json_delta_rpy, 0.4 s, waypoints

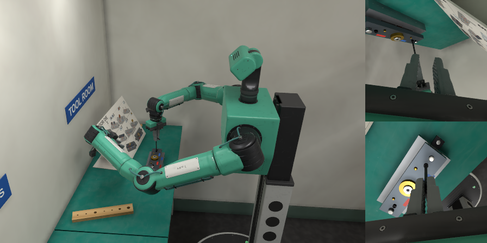R 493 -288 145, 0 0 -100, -68 -74 0, 4. L 654 -120 195, -36 -68 -64, 67 -67 33, 22. Base. Camera 247 1253 1071, 6 -88 -46, -100 -8 3

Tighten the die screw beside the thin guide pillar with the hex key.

{"right": {"position": {"x": 0.0, "y": -0.2, "z": -1.2}, "rotation": {"roll": 0.2, "pitch": 0.1, "yaw": -55.1}, "grip": 0.00}, "left": {"position": {"x": 0.2, "y": -0.2, "z": -0.1}}}
